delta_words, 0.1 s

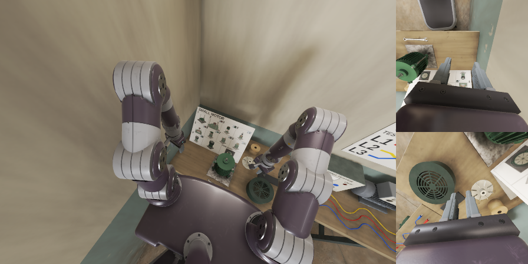R 360 793 264, 1 100 1, -47 -1 88, 21. L -113 654 344, 0 100 0, -78 0 62, 50. Base. Camera 952, 0 83 56, 100 0 0

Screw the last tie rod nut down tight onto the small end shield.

R right 10 down 4 ccw 6 L right 0 B500500500
